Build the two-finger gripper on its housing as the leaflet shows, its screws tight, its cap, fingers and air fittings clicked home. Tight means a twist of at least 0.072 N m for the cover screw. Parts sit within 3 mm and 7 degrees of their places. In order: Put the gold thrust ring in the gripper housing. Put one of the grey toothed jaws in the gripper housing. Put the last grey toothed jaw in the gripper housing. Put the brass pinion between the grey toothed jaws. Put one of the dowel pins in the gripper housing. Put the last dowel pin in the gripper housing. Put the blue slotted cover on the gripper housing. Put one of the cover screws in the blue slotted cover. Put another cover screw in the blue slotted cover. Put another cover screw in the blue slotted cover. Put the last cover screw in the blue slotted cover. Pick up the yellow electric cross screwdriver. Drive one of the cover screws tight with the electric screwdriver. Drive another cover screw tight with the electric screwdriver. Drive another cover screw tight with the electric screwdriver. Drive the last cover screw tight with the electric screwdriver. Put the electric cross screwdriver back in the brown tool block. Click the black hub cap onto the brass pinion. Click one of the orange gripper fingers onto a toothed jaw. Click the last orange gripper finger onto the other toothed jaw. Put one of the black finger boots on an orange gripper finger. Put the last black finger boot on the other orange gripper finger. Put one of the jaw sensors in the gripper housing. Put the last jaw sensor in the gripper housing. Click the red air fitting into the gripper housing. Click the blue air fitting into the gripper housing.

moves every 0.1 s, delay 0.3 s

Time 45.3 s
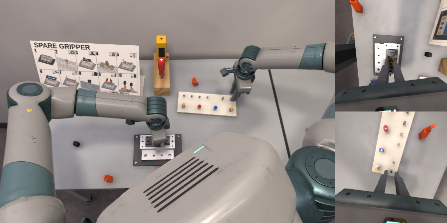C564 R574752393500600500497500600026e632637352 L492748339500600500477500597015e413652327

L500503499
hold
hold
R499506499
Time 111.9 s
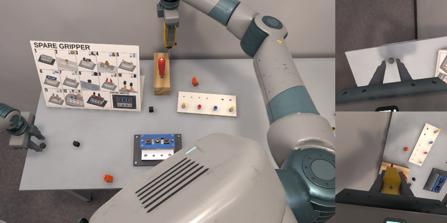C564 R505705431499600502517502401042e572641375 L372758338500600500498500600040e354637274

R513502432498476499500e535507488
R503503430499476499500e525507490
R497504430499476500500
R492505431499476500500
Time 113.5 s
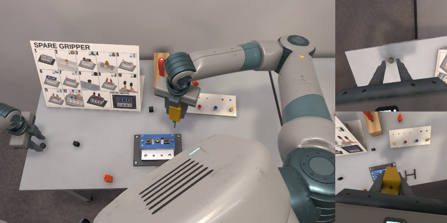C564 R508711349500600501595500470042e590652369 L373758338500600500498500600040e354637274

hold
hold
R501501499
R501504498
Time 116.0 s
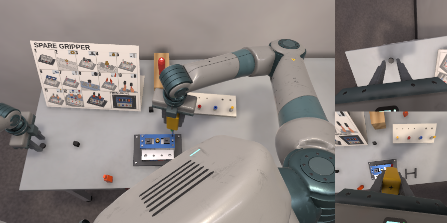C564 R506714344500600501597500476042e587656368 L373758338500600500498500600040e354637274

R501503498
hold
R501504498
hold
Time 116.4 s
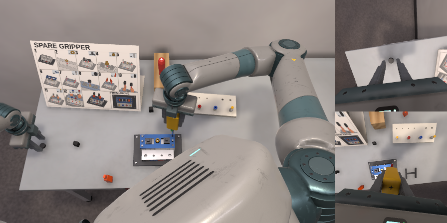C564 R507714344500600501597500475042e587656368 L373758338500600500498500600040e354637274

hold
hold
hold
hold
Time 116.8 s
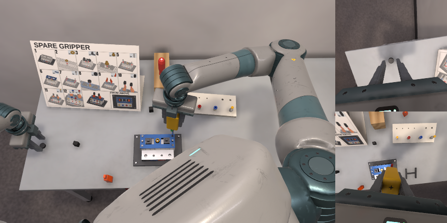C564 R507714344500600501597500475042e587656368 L373758338500600500498500600040e354637274

hold
R501504498
hold
hold
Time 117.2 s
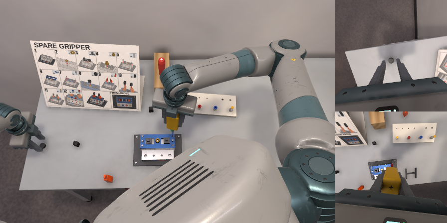C564 R507714344500600501597500475042e587656368 L373758338500600500498500600040e354637274

R501504498499501500500
hold
hold
hold
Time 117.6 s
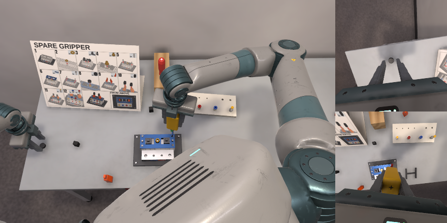C564 R507714344500600501597500475042e587656368 L373758338500600500498500600040e354637274

hold
hold
R501498499500500500500
hold
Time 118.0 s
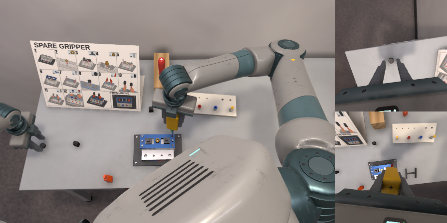C564 R506714344501600501597500475042e587656368 L373758338500600500498500600040e354637274

hold
hold
hold
R502498499500501500500
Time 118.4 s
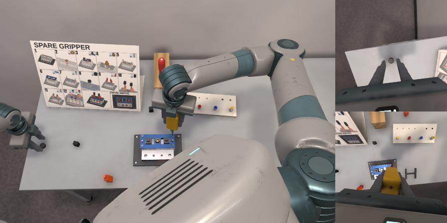C564 R506714344501600500597499477042e586656368 L373758338500600500498500600040e354637274

R502497499500500500500
R502494499
R501490499500500500500
R501486499
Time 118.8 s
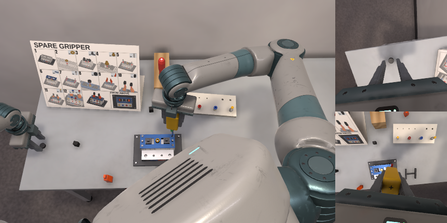C564 R506714344501600501597499478042e586656368 L373758338500600500498500600040e354637274

R501482499
R501487499
R502493497
R502499489
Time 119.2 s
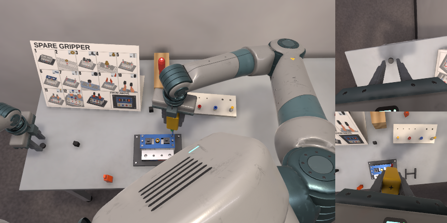C564 R506713344501600501597500478042e586655369 L373758338500600500498500600040e354637274

R502502478500501501500
R503505472
R503504473499501501500
R502502481
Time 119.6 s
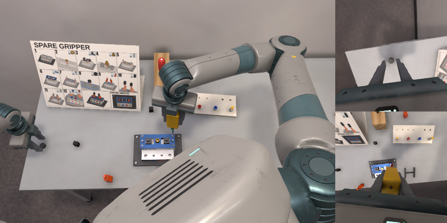C564 R507709344501600501597499478042e586653369 L373758338500600500498500600040e354637274

hold
hold
hold
hold
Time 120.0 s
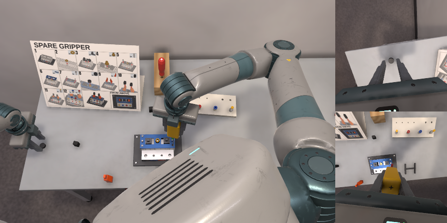C564 R507711334500600500597500477042e584657368 L373758338500600500498500600040e354637274

R502499499
R502502499
R501506499
R501509500
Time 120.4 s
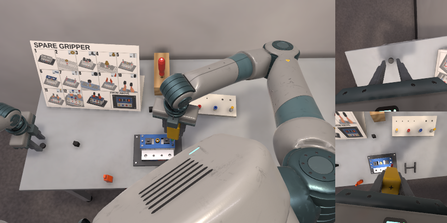C564 R507711334500600500597500477042e583657368 L373758338500600500498500600040e354637274

R501510500
R501511499
R501510499
R502507499
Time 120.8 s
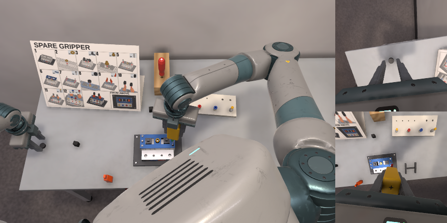C564 R507713334500600500597500477042e584659368 L373758338500600500498500600040e354637274

R502505500
R502504500500501501500
hold
hold
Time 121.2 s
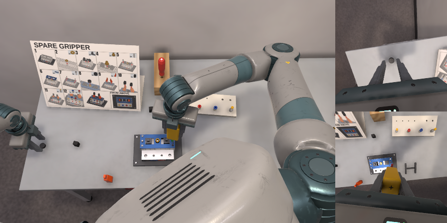C564 R507713334500600500597500477042e583659368 L373758337500600500498500600040e354637274

hold
R501503499
hold
hold
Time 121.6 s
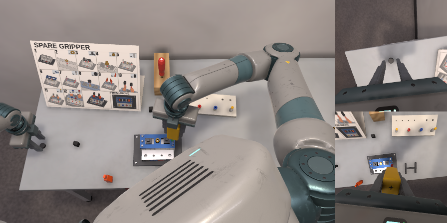C564 R507713334500600500597500476042e584659368 L373758338500600500498500600040e354637274

hold
R501503499
hold
R501504499
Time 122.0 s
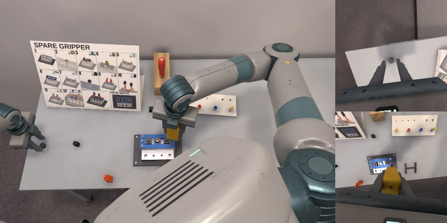C564 R507713334500600500597500476042e584659368 L373758338500600500498500600040e354637274

hold
hold
hold
R501503499500501501500
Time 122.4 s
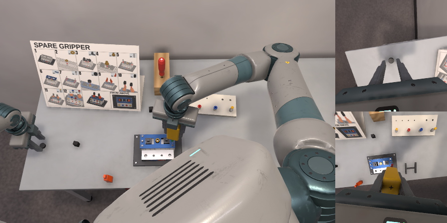C564 R507714334500600500597500476042e584659368 L373758338500600500498500600040e354637274

hold
hold
R501503499
hold
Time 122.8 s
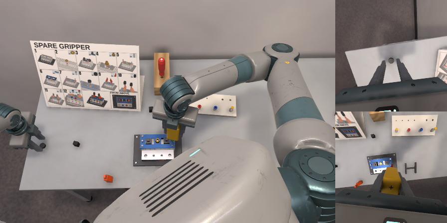C564 R507714334500600500597500476042e584659368 L373758338500600500498500600040e354637274

R501504499
hold
hold
hold
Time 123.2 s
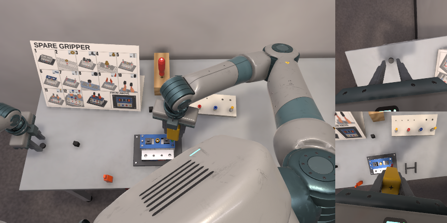C564 R507714334500600500597500475042e584659367 L373758338500600500498500600040e354637274

hold
hold
hold
hold
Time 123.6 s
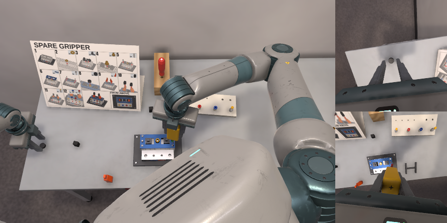C564 R507714334500600500597500475042e584659367 L373758338500600500498500600040e354637274

hold
hold
R501504499500501500500
hold
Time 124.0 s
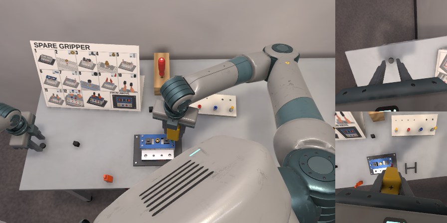C564 R507714334500600500597500475042e584659367 L373758338500600500498500600040e354637274

hold
hold
R502503499
R501499500500500500500
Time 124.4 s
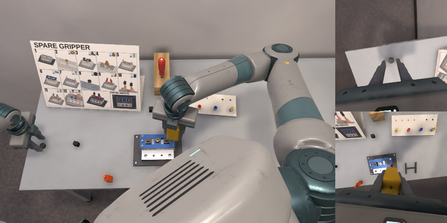C564 R507714334500600500597500475042e584659367 L373758338500600500498500600040e354637274

hold
hold
hold
hold
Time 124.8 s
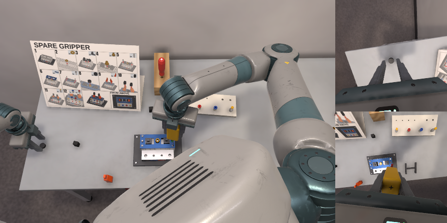C564 R507714334500600500597500476042e583659367 L373758338500600500498500600040e354637274

R501498499500501500500
R501496499500500500500
R501493499e500493503
R502489499e499485506
R502485499e499480508
R502482499e498478509
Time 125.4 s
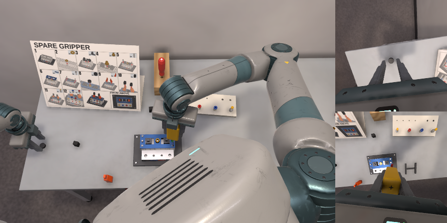C564 R507714334500600500597500478042e583659368 L373758338500600500498500600040e354637274

R501487498e498485506
R499492499e497491504
R487492499e485495504
R474491499e470497505
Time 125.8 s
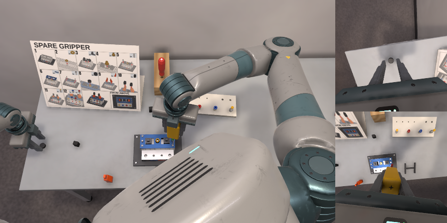C564 R507710334500600500597500477042e583654370 L373758338500600500498500600040e354637274

R457493498e454498506
R447496498501501501500
R445500498
R450503498
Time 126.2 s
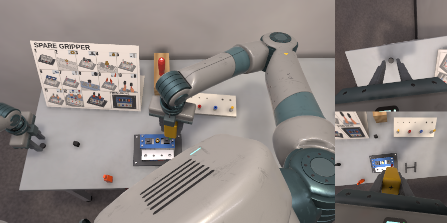C564 R503708334500600500597499477042e578651371 L373758338500600500498500600040e354637274

R461508499
R472511499
R485509499
hold
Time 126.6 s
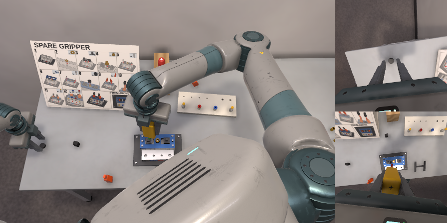C564 R485708334500600500597500476042e559652372 L372758338500600500498500600040e354637274

hold
hold
hold
R501502498
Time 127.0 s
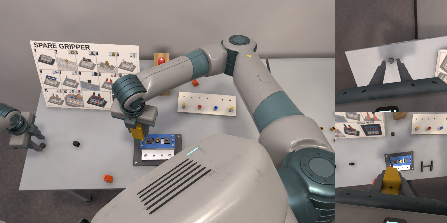C564 R477711334500600500597500476042e553654370 L373758338500600500498500600040e354637274

R501506498
R501509498
R501510499500501500500
R501511499
R501510499
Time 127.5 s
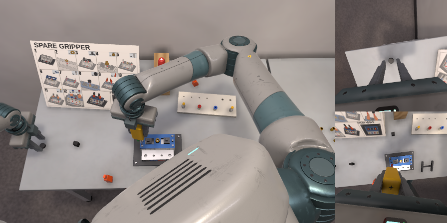C564 R477712333500600500597500477042e553655370 L373758338500600500498500600040e354637274

R501507499
R501505500
hold
hold
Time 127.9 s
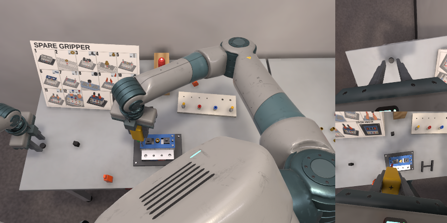C564 R477713333500600501597500476042e552655370 L373758338500600500498500600040e354637274

R501504499
hold
R501503499
R501503499
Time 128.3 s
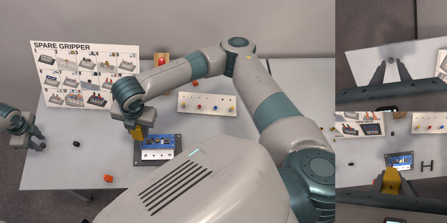C564 R477713333501600500597499476042e552655370 L373758338500600500498500600040e354637274

R501504499
hold
hold
hold
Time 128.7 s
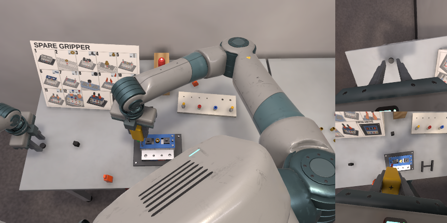C564 R477713333501600500597499476042e552656370 L373758338500600500498500600040e354637274

R501504499
hold
R501504499500501501500
hold
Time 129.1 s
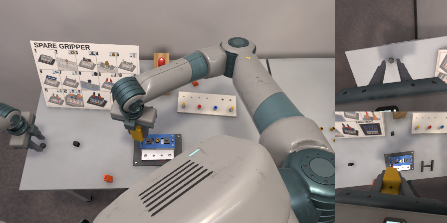C564 R477713333501600500597500476042e552656370 L373758338500600500498500600040e354637274

R501504499
hold
hold
R501504499
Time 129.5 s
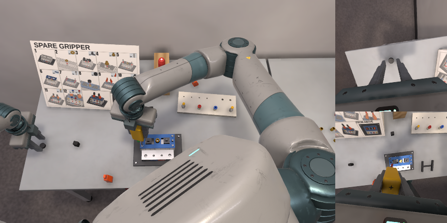C564 R477713333501600500597500475042e552656370 L373758338500600500498500600040e354637274

hold
R501504499
hold
R501505499
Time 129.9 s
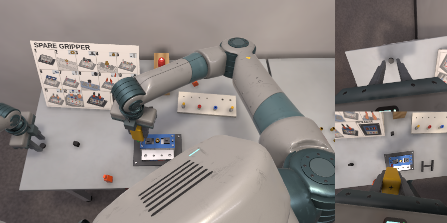C564 R477714333501600500597500475042e552656370 L373758338500600500498500600040e354637274

hold
R501504499
hold
hold
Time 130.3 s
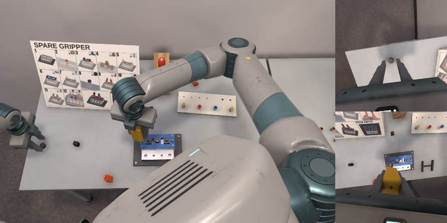C564 R477714333501600501597500475042e552656370 L373758338500600500498500600040e354637274

R501504499
hold
R501504499500501501500
hold
